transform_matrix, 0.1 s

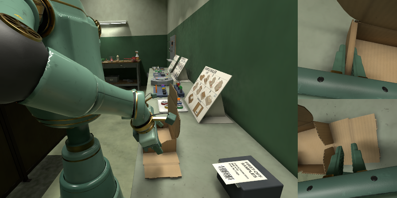R 370 -193 87, 33 33 -88, 9 -94 -32, 16. L 390 103 27, 68 2 -73, 3 -100 0, 9. Base. Camera 357 -667 419, -3 95 -31, 100 2 -3
right matrix: 0.938 0.094 0.333 0.370 -0.024 -0.943 0.331 -0.193 0.346 -0.318 -0.883 0.087; gripper: 0.016
left matrix: 0.730 0.031 0.683 0.390 0.020 -1.000 0.024 0.103 0.683 -0.003 -0.730 0.027; gripper: 0.009
base: 0.000 0.000 0.000

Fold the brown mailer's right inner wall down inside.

right matrix: 0.972 0.084 0.218 0.376 -0.015 -0.909 0.417 -0.224 0.233 -0.408 -0.883 0.085
left matrix: 0.706 0.031 0.707 0.392 0.040 -0.999 0.003 0.106 0.707 0.026 -0.707 0.024; gripper: 0.000
